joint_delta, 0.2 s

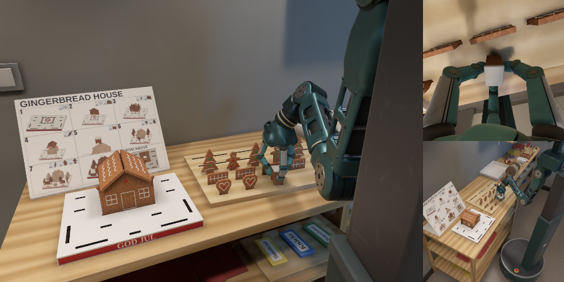R joints 2 7 112 36 -97 128, 436 53 51, 0 0 -100, -47 -88 0, 29, tips 0 -22 153, 21 12 153, -19 11 153. Torso joints 704. Base. Camera -325 243 448, 93 0 -36, -1 -100 -2

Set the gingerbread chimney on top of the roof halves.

R500500500500500500485t500507497i491494496m507496497 B500500500
